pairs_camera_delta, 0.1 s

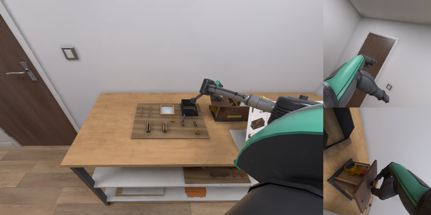R 343 -65 806, 76 46 45, -5 -66 75, 10, tips 15 28 125, 15 62 126, 7 44 64, -10 42 58, -22 41 53. L -586 -23 1, 27 -52 81, 84 53 6, 96, tips 15 12 123, 21 -106 124, 4 -106 125, -13 -107 122, -28 -104 102. Base. Head -30 41. Camera 667, 0 -75 -66

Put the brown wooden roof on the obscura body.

R: position x=+2 y=-2 z=+0 rotation rx=+0.0 ry=-0.2 rz=-0.2 grip=-10 thumb thumb_x=+0 thumb_y=+9 thumb_z=-2 index index_x=+1 index_y=-9 index_z=-2 middle middle_x=+0 middle_y=+0 middle_z=+0 ring ring_x=+0 ring_y=+0 ring_z=+0 little little_x=+1 little_y=-1 little_z=+1 | L: position x=-2 y=+1 z=+0 rotation rx=+0.0 ry=+0.1 rz=-0.1 | base forward=+0 left=+0 turn_left=+0.0 | head pan=+0.1 tilt=-0.1
